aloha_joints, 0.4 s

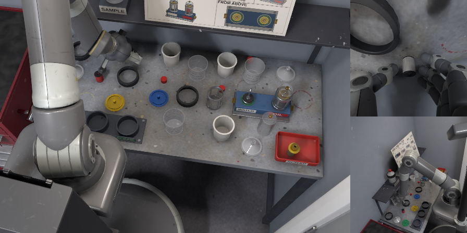R joints -18 43 -5 126 -152 25 87, 599 59 37, 52 -13 -84, 37 92 9, 43, tips 0 -34 176, 30 33 178, 0 32 178, -30 32 178. Torso joints 856. Base. Camera -183 -330 1199, 43 12 -90, 24 -97 -1
[-0.310, 0.750, -0.081, 2.202, -2.652, 0.433, 1.516, 0.28, 0.000, -0.034, 0.176, 0.030, 0.033, 0.178, 0.000, 0.032, 0.178, -0.030, 0.032, 0.178, 0.856, 0.000, 0.000, 0.000]

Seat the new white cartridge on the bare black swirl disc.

[-0.309, 0.750, -0.080, 2.202, -2.653, 0.434, 1.516, 0.12, 0.000, -0.022, 0.176, 0.030, 0.020, 0.178, 0.000, 0.021, 0.178, -0.030, 0.022, 0.178, 0.856, 0.000, 0.000, 0.000]
